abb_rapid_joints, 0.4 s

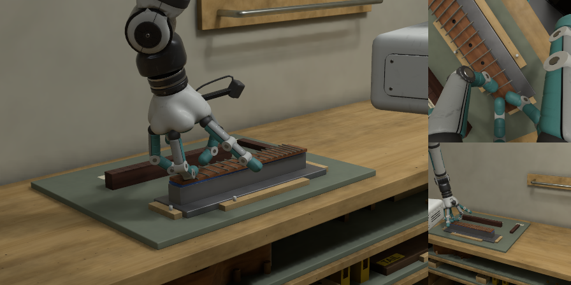R joints -8 47 104 -27 39 -44, 549 0 72, -8 -30 -95, 25 92 -31, 19, tips 0 -18 133, 110 -36 132, 10 14 132, -10 14 132, -113 -37 129. Torso joints 871. Base. Camera -119 904 415, 55 -79 -26, -82 -57 -2
MoveAbsJ [-8.2,47.3,104.1,-26.5,39.1,-44.3], vmax, fine, tool0;
g_MoveTo 19.0;
Set_thumb [0.0,-17.6,132.6];
Set_index [110.3,-35.6,131.6];
Set_middle [10.3,14.2,132.5];
Set_ring [-10.2,14.0,132.5];
Set_little [-112.9,-36.6,129.2];
Set_torso [870.5];
Set_base [0.0,0.0,0.0];

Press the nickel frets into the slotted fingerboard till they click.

MoveAbsJ [-8.1,48.9,103.5,-27.1,38.2,-43.8], vmax, fine, tool0;
g_MoveTo 20.6;
Set_thumb [0.0,-17.6,132.4];
Set_index [113.6,-36.6,128.2];
Set_middle [10.4,15.5,133.3];
Set_ring [-11.0,15.6,133.4];
Set_little [-112.9,-36.5,129.3];
Set_base [0.0,-0.1,0.0];
